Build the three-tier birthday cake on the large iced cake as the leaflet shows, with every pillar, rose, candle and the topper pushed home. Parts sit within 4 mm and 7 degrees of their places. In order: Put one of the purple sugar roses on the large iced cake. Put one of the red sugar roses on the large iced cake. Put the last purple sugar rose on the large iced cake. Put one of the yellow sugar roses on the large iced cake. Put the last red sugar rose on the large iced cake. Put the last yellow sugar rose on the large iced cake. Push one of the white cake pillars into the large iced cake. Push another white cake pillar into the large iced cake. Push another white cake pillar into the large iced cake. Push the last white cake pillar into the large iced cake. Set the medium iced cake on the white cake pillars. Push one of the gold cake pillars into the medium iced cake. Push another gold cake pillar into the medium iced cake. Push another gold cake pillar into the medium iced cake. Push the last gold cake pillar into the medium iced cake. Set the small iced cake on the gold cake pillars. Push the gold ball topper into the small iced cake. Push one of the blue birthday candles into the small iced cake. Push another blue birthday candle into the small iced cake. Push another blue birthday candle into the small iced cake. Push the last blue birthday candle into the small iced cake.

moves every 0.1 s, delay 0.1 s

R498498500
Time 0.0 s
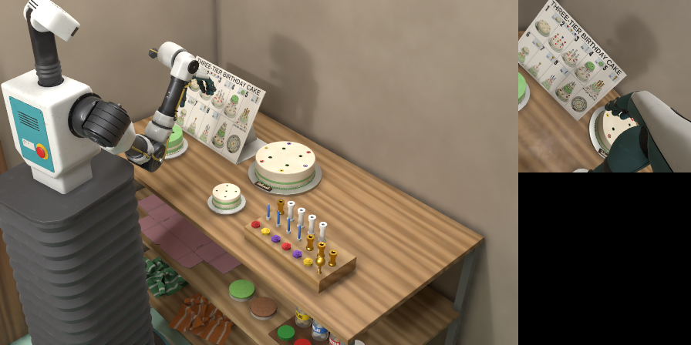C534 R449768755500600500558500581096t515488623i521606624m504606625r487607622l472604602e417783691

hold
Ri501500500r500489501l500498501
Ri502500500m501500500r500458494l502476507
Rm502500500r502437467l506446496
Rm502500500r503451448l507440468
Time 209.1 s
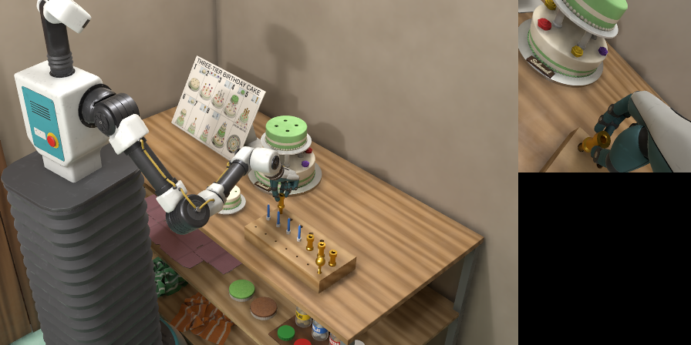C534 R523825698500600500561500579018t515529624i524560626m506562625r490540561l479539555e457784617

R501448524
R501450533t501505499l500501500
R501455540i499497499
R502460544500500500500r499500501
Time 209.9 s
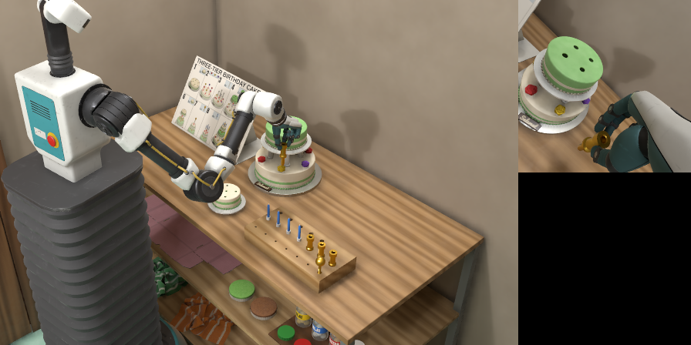C534 R525791724500600500561500579018t515529624i524560626m506563625r490541560l478541554e463785657

R502475554
R501478554
R501481555
R502484555
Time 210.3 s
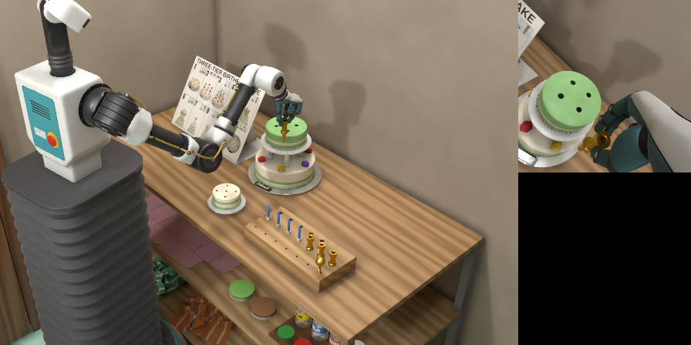C534 R526781748499600499561501579018t515528624i524560626m506562625r490541560l478541554e460773690

R502488554
R502492551
R502498545
R501504538
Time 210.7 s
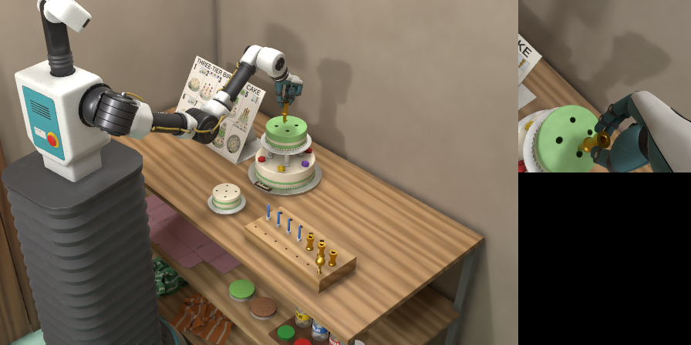C534 R527777770500600499561501580018t515528624i524560626m506562625r490541560l478541554e457758705

R501510527
R500514516
R500513507
hold
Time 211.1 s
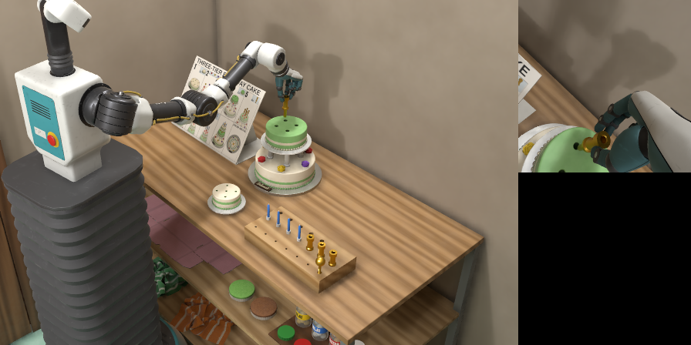C534 R527781780500600499561501580018t515528624i524560626m506562625r490541560l478541554e456752709

R499501500
hold
hold
hold
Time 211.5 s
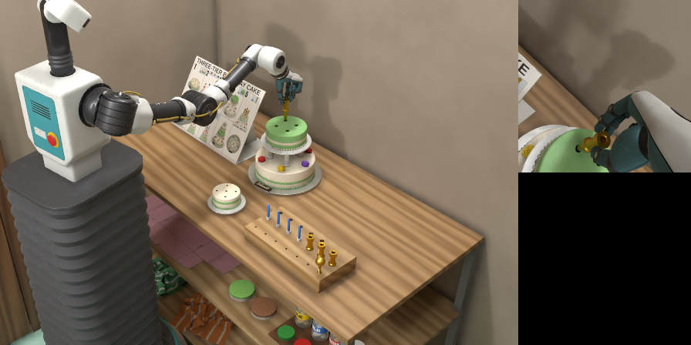C534 R527783781500600500561500579018t515528624i524560626m506562625r490541560l478541554e456752709

hold
R498498498
hold
hold
hold
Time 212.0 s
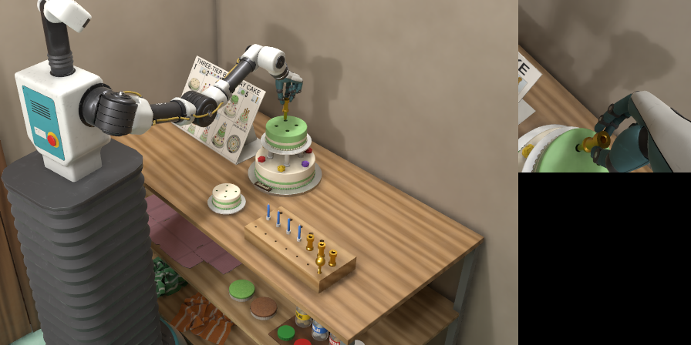C534 R527783780500600500561500579018t515528624i524560626m506562625r490541560l478541554e456753709

R498499500500500499500
R498502500499500498500
R497505500
R497506500500500499500
R498504500
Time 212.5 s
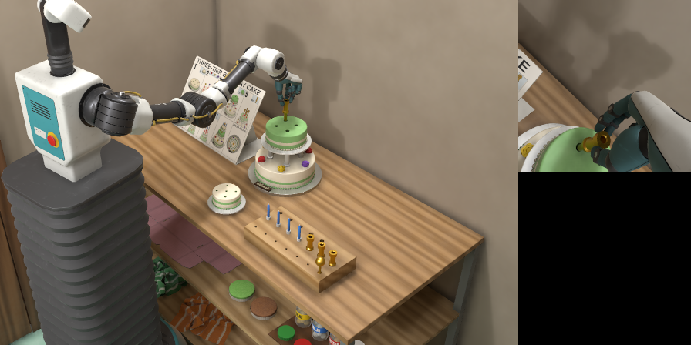C534 R527784780502600499561500579018t515528624i524560626m506562625r490541560l478541554e456754709

hold
hold
hold
R498506499
R498514499
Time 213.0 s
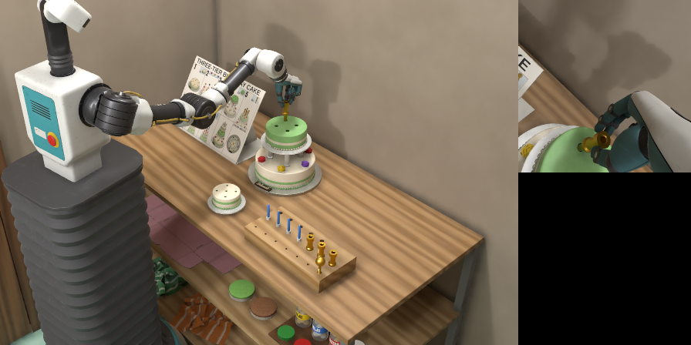C534 R527786781502600500561499579018t515528624i524560626m506562625r490541560l478541554e455755708

R498518499
R499514500
R498508500
hold
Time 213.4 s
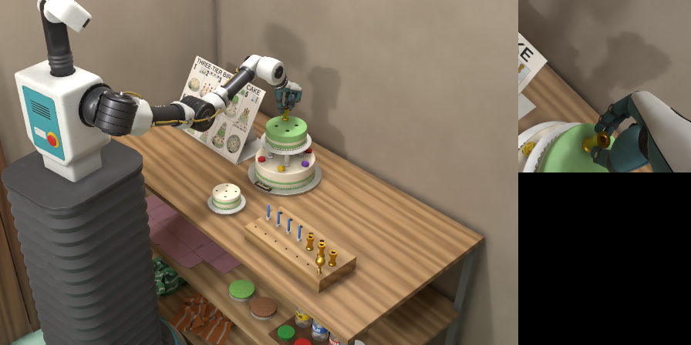C534 R527793781502600499561499579018t515528624i524560626m506562625r490541560l478541554e455757708

hold
Rt501505499i500498499m500498499l501500501
hold
Rt501502500i500499500m500499500
Rt499500500i499500500m500500501l500500499
R499497499t500498500i500502500m500502500
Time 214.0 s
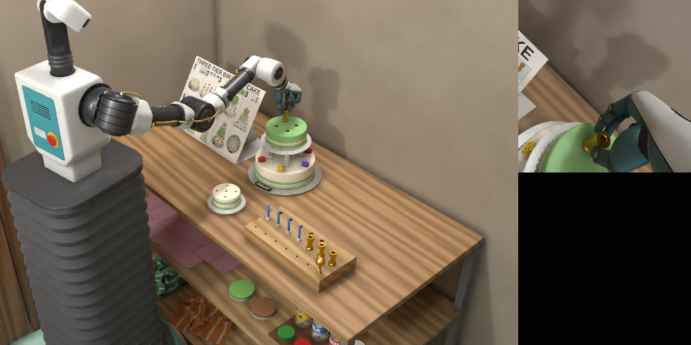C534 R527793781502600499561499579019t515528625i524561626m506563626r490541560l479541555e455757708

Rt500496500i500504500m500504500
Rt500493500i500510500m500508500r500500501l500499501
R498498500t500497500i500508500m500506500r500499503l501499503
Rr500499504l501499504
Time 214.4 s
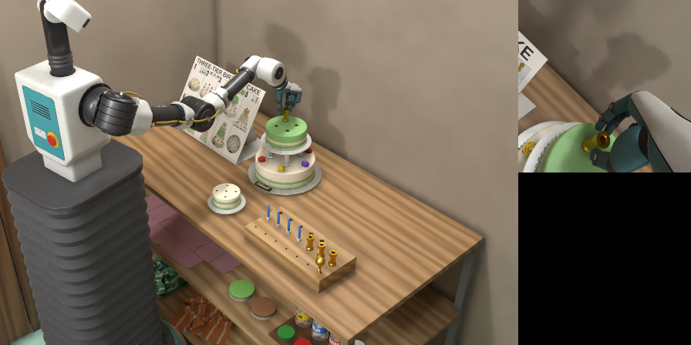C534 R527793781502600499561499579028t515524625i524566626m506567626r490541560l478540554e455757708

R498496500t500498500i500504500m500504500r500500504
R498487499r500500502l500500502
R499477496r500500502
R500475482499503499500l500500501
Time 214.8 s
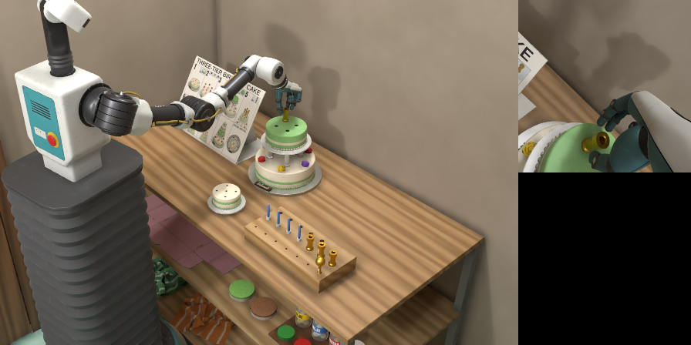C534 R527790780502600499561499579037t515521625i524573626m506573626r490540565l478539559e455756708

R502481466497505498500
R504492452496507498500
R506499446496508498500
R506506443496509498500
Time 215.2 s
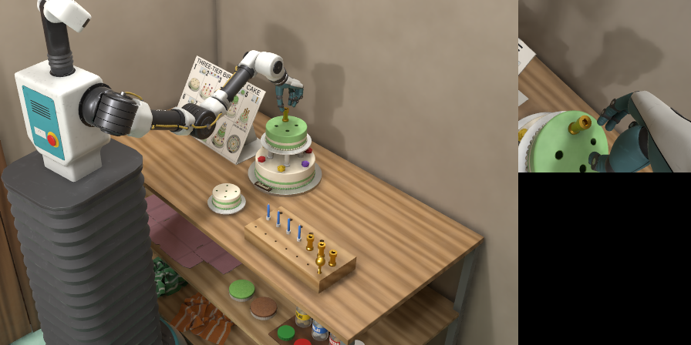C534 R529784769504600496565500576038t515520625i524573626m506574626r490540566l478539559e455763703

R505509444496509498500
R505512444495509498500
R505513444495509498500
R506514445495509498500
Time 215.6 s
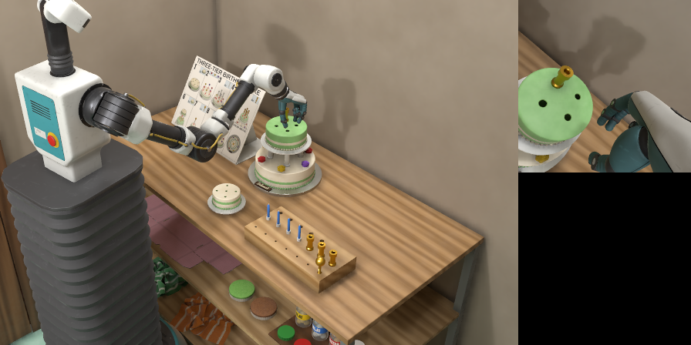C534 R532788747506599491574502567038t515520625i524573626m506574626r490540566l478539559e457776690

R506514445495509497500
R505514446496508497500
R505515446496508498500
R505516447496508498500
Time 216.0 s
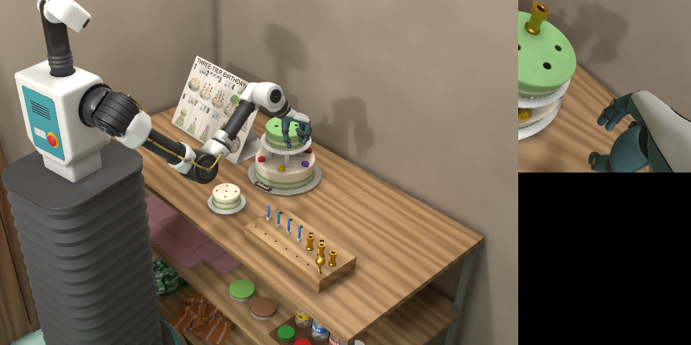C534 R535795721509598483583502556038t515520625i524573626m506574626r490540566l478539559e459786668

R505517446495509498500
R505517447496509498500
R506517447496509498500
R506518447496508498500
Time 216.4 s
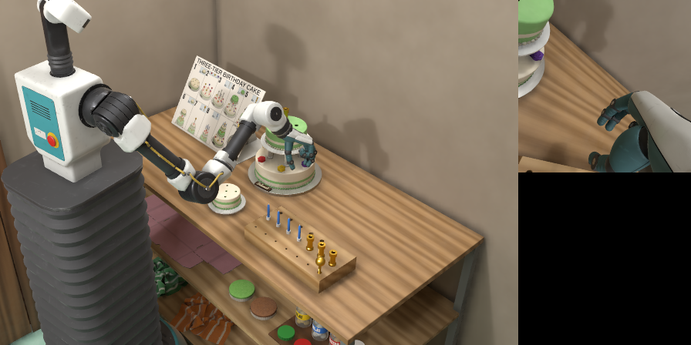C534 R538803700509597477589503546038t515520625i524573626m506574626r490540566l478539559e460788647

R505518447496508498500
R505519447496508497500
R505519448496508497500
R505520450496508498500
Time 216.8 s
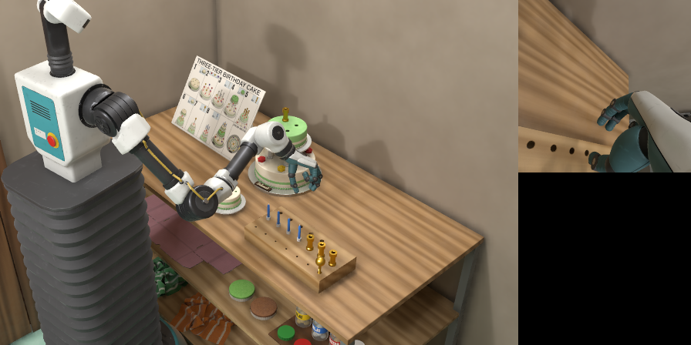C534 R541811678509595471594502535038t515520625i524573626m506574626r490540566l478539559e461783624

R505519453496508498500
R504518460497507498500
R504515467497505498500
R503514475498504499500
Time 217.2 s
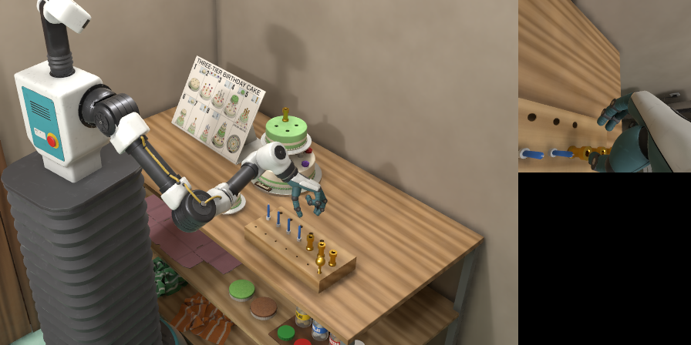C534 R544819660509593465597500525038t515520625i524573626m506574626r490540566l478539559e461776610

R501512482498503499500
R500507490
hold
hold
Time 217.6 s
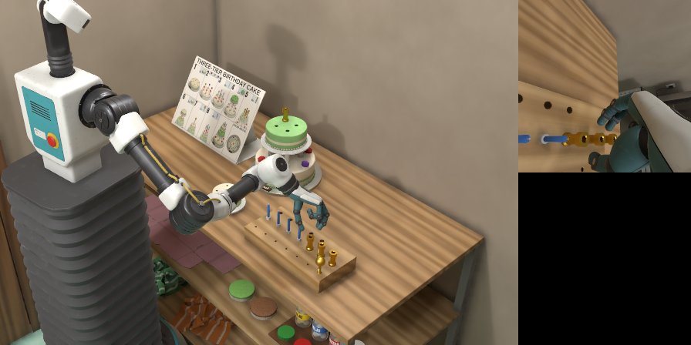C534 R545823653509593463597500522038t515520625i524573626m506574626r490540566l478539559e460774607

R499499501
hold
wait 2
R500499502
R500499503
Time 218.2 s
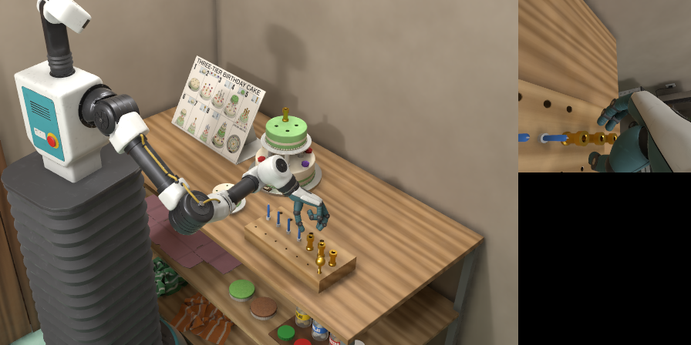C534 R545823653509593463597500522038t515520625i524573626m506574626r490540566l478539559e460775607

hold
R499498501
hold
hold
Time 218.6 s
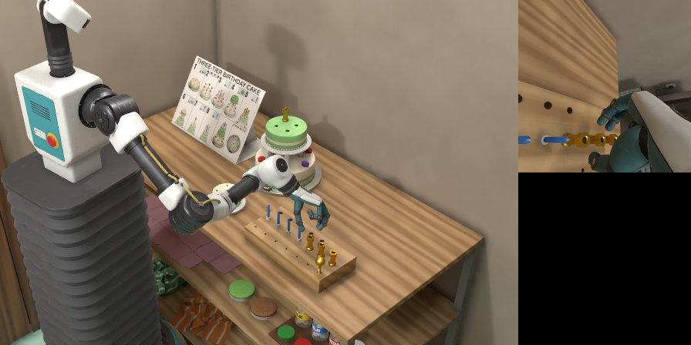C534 R545823653509593463598500522038t515520625i524573626m506574626r490540566l478539559e460775608

R499512500t500506500i500494500m500494500
R500524499
R500526500t500506500i500494500m500494500
R500517501t500505500i500494500m500494500
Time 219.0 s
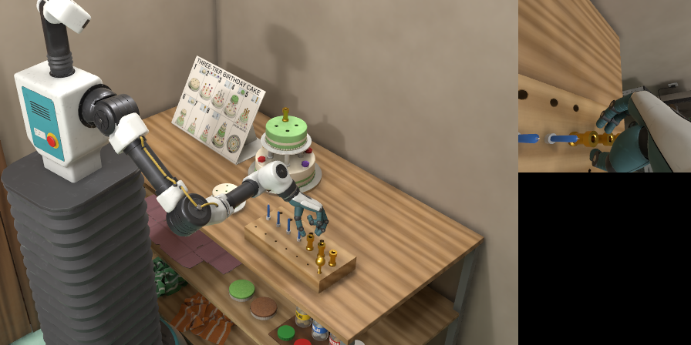C534 R545830653508593463598500522028t515525625i524568626m506568626r490540566l478539559e458779610

R499509501t500505500i500494500m500494500
Rt500505500i500494500m500494500
Rt500500499i500498499m500496499
Rt501505498i499497499r500500499
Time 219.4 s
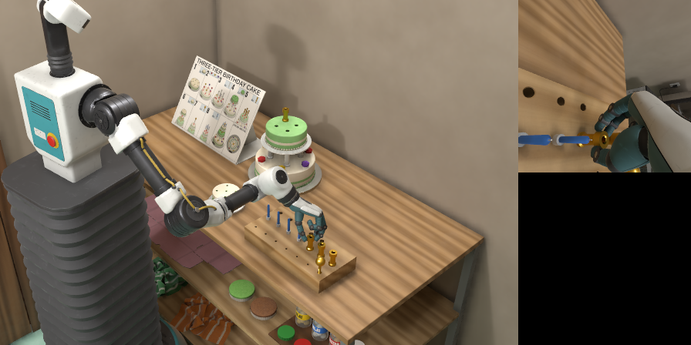C534 R545833653509593463597500522019t515528625i524562626m507562626r490540566l478539559e456782613

Rt501510497i499496499m500496498r500500497l501500498
Rt501514497i499495499m500495498
Rr500500497l501500497
R499494501t501510498m499496498r500500497
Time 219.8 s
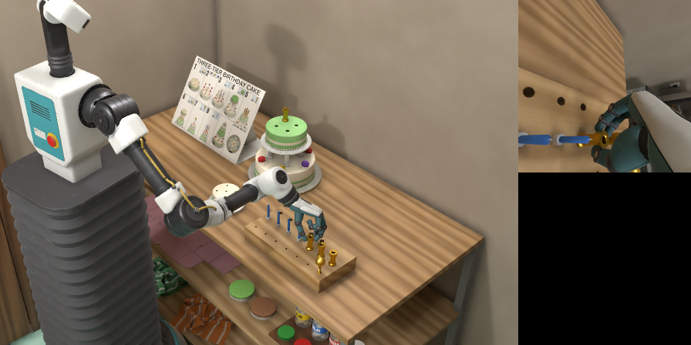C534 R545833653509593463597500522017t515530624i524562626m507562626r490540564l479539558e456782613

R499485500t501508498i499496498l501500498
R500473501t501507498m500497498r500500497l501501498
R500462502t501506499i499497499l500500498
R499454510500498500500r500501498l500501498
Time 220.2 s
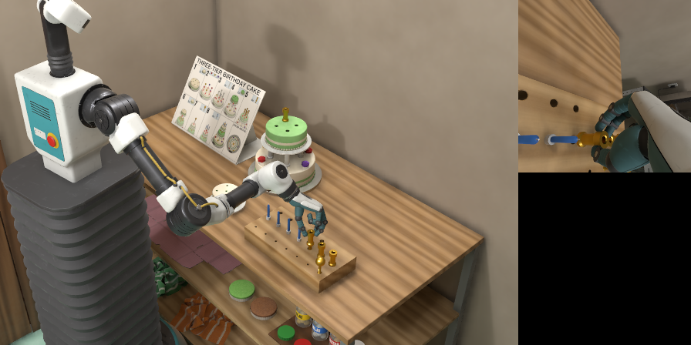C534 R545827653509593463597500522018t515529624i524562625m506562625r490540560l479540555e458779610

R498450521500495500500t500505499
R496452533500492501500i500497499m500498499r500502499
R496457543500490501500m500498500r500501500
R496464550500488500500l500500501
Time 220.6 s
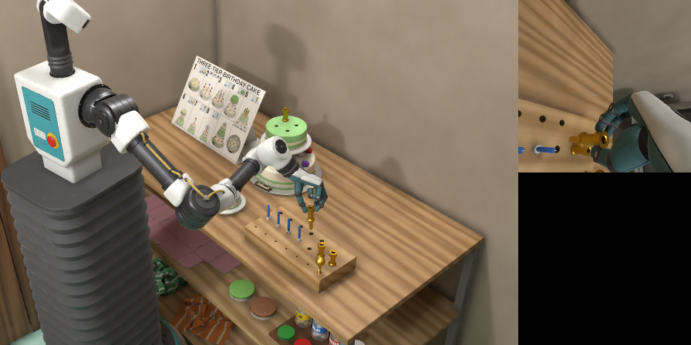C534 R544807664512593464595500532019t515529625i524562625m507562625r490542559l479541553e465773612

R496469554500487500500r500500501
R496473555500486500500
R495476556500486500500
R495478557500486499500i500498500
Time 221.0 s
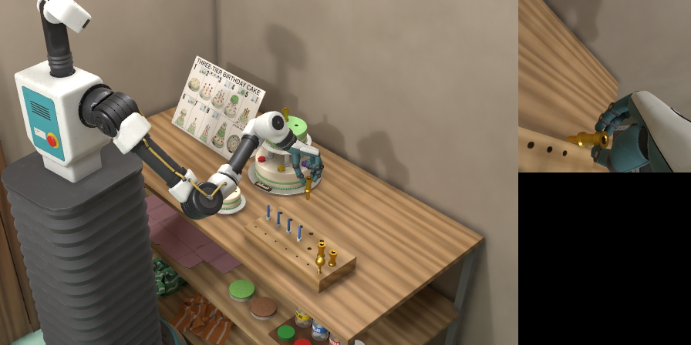C534 R543796686518593468587500549019t515529625i524562625m507563626r490541560l478541554e464784637

R495480557500486499500
R495482557500485500500t501505499
R495483557500485500500r500500501
R495484557500485499500
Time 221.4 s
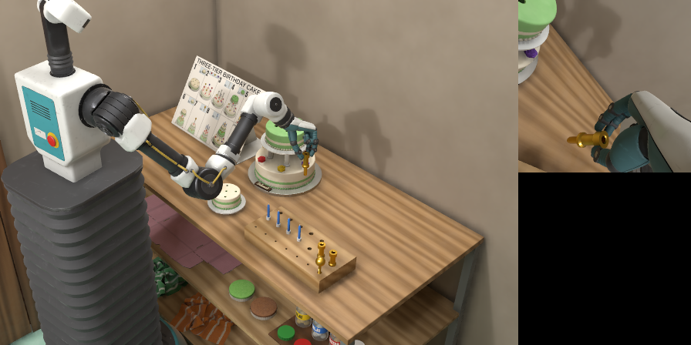C534 R541789709524593472576500565019t515529625i524562626m507563626r490541560l478541554e462785662

R494486558500485499500
R494487558500485500500
R494488557500485500500
R495489558501485499500
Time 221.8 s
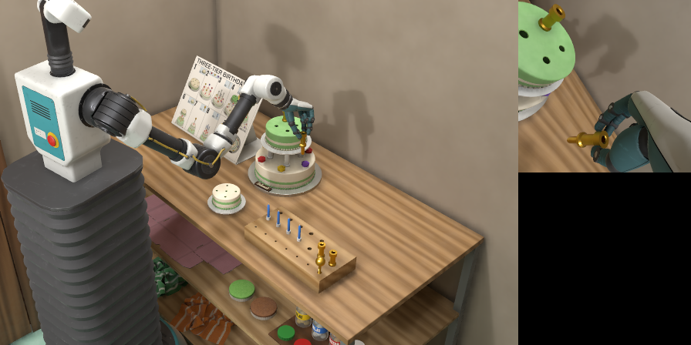C534 R540784733530593477560501580019t515529625i524562626m507563626r490541561l478541554e459779683

R494491558501485499500
R494492557501485500500
R495493553500486500500
R496495547500488499500
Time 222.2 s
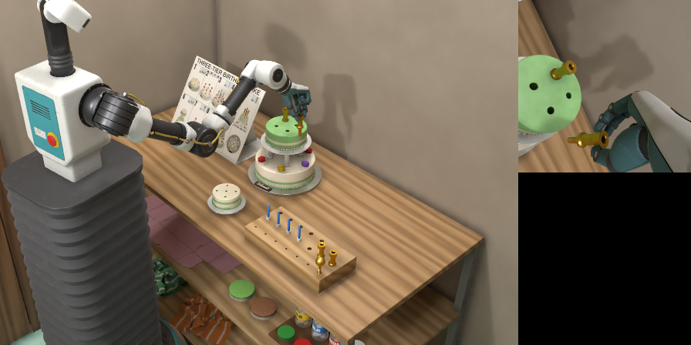C534 R538782754533593483545500589019t515529625i524562626m507563626r490541561l478541554e457772694

R496497541501490499500
R496499533501491500500
R497502524501493500500
R497503515
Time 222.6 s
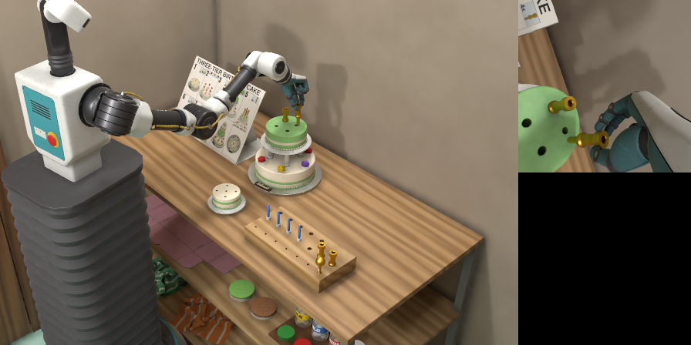C534 R537782771536593488531500595019t515529625i524562626m507563626r490541561l478541554e457760704

hold
R498498501
hold
hold
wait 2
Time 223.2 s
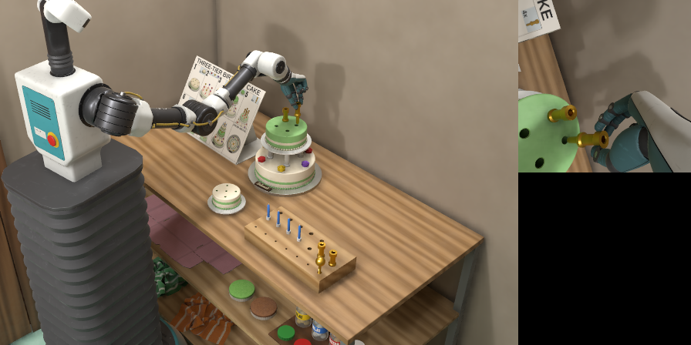C534 R537783773536593489530500595019t515529625i524562626m507563626r490541561l478541554e456759705

R498498499
R498498498
hold
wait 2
R498498500500499501500
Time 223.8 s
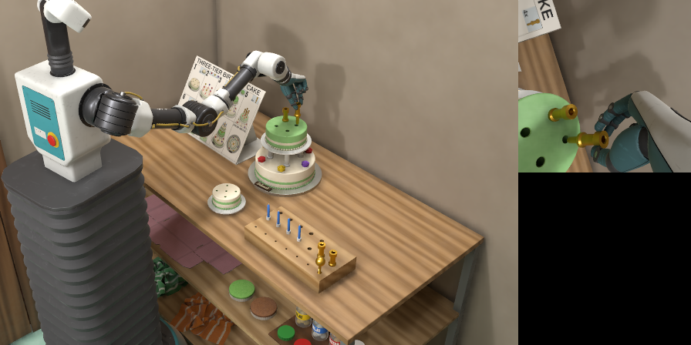C534 R537783772536593489530500595019t515529625i524562626m507563626r490541561l478541554e456759705

R498499500501499503500
R498500499
R498502499
R498504499
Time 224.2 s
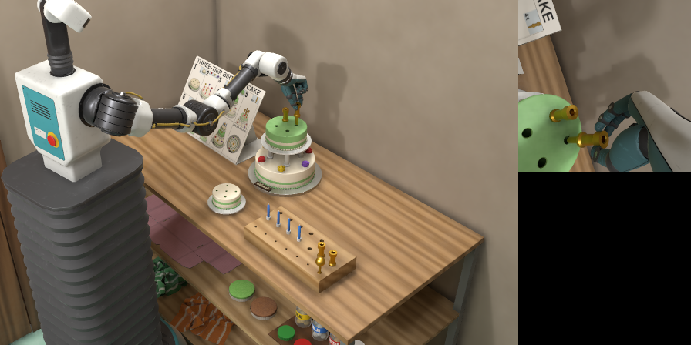C534 R537783772534594490530500595019t515529625i524562626m507563626r490541561l478541554e457759704

R498506500
R498504500
hold
hold
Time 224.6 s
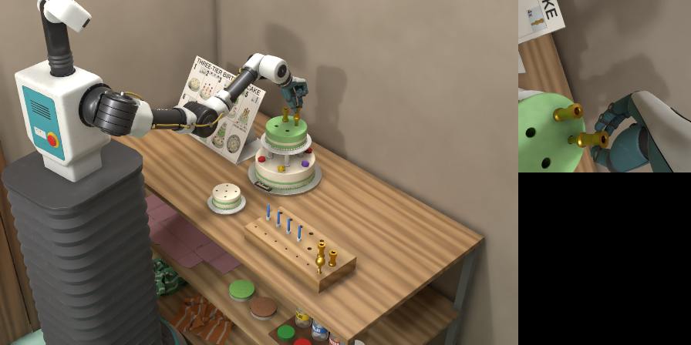C534 R537786772534594490530500595019t515529625i524562626m507563626r490541561l478541554e457760704

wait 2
R498507500
R498515500
R498518499
R499513499
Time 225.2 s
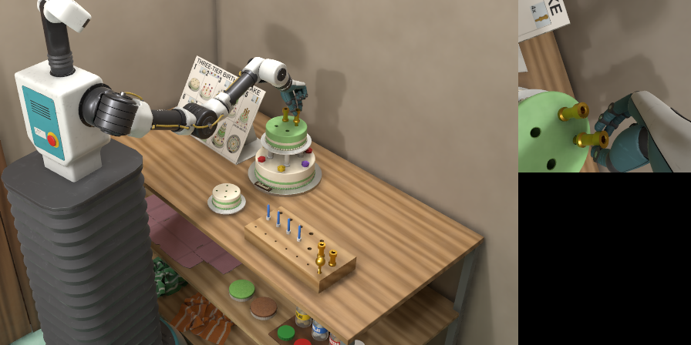C534 R537790772534594490530500595019t515529625i524562626m507563626r490541561l478541554e456761704

R498508499
hold
hold
R499498500t501502499i499499499m500499499
Rt501500500i500499500m500499500
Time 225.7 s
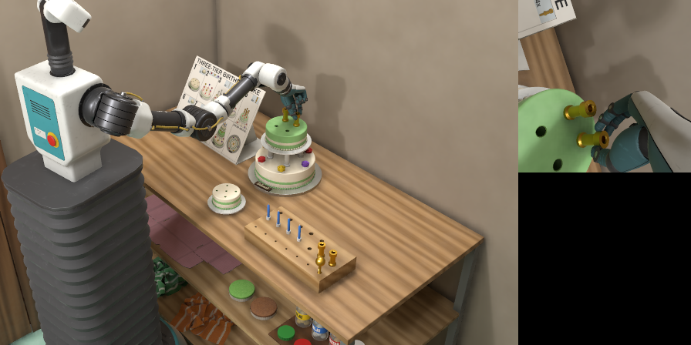C534 R536793772534594490530500595019t515529625i524562626m507563626r490541561l478541554e456762703

Rt500498500i500502500m500502500
Rt500496500i500505500m500505500
Rt500493500i500509500m500508500r500500501l500500501
Rt500496500i500506500m500506500r500500502l500499503
